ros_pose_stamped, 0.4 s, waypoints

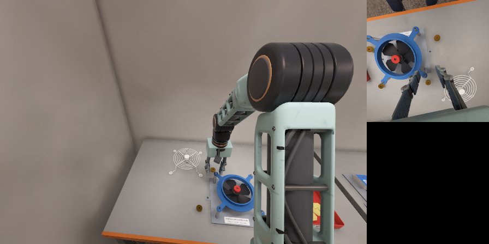R 467 44 968, -1 0 -100, -12 99 0, 50. Base. Camera 6 144 1574, 81 9 -58, 11 -99 0
pose: {position: {x: 0.4671, y: 0.0443, z: 0.9679}, orientation: {x: 0.059, y: -0.998, z: 0.002, w: 0.004}}
gripper: {position: 0.0500}
base: {forward: 0.0000, left: 0.0000, turn_left: 0.000}

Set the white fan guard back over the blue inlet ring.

pose: {position: {x: 0.5914, y: 0.1517, z: 0.9321}, orientation: {x: 0.149, y: -0.989, z: 0.005, w: 0.001}}
base: {forward: -0.0002, left: 0.0001, turn_left: 0.000}
